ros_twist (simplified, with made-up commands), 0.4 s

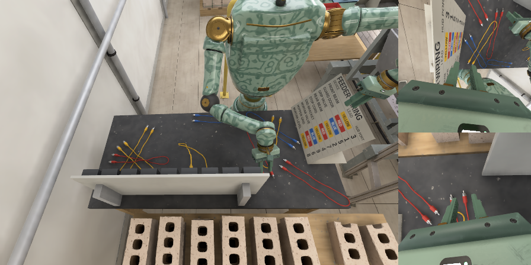R 562 -35 75, 50 11 -86, 22 -98 0, 32. L 373 287 312, -1 -34 -94, -5 -94 34, 26. Base. Camera 873 -283 969, -51 -6 -86, -1 100 -7

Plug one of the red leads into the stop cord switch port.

right_twist: {linear: {x: 0.013, y: 0.014, z: -0.083}, angular: {x: 0.00, y: 0.00, z: -0.10}}
right_gripper: {position: 0.028}
left_twist: {linear: {x: 0.000, y: 0.000, z: 0.000}, angular: {x: 0.00, y: 0.00, z: 0.00}}
left_gripper: {position: 0.026}
cmd_vel: {linear: {x: 0.000, y: 0.000}, angular: {z: 0.000}}
